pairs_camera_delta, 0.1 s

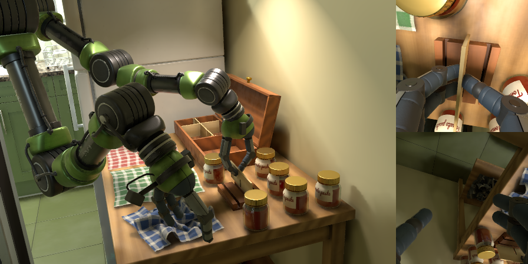R -15 165 703, 26 84 47, -66 -20 72, 72, tips 0 -45 145, 12 44 147, -12 44 147. L 106 101 1069, 0 99 17, 96 -5 27, 0, tips 0 7 145, 12 -8 147, -12 -8 146. Base. Camera 522, -7 -94 -33

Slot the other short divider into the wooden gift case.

R: position x=-2 y=-30 z=-10 grip=-1 thumb thumb_x=+0 thumb_y=+0 thumb_z=+0 index index_x=+0 index_y=+1 index_z=+0 middle middle_x=+0 middle_y=+1 middle_z=+0 | L: position x=-3 y=-29 z=-10 grip=+1 thumb thumb_x=+0 thumb_y=-27 thumb_z=-17 index index_x=+0 index_y=+25 index_z=-14 middle middle_x=+0 middle_y=+22 middle_z=-12 | base forward=+0 left=+0 turn_left=+0.0
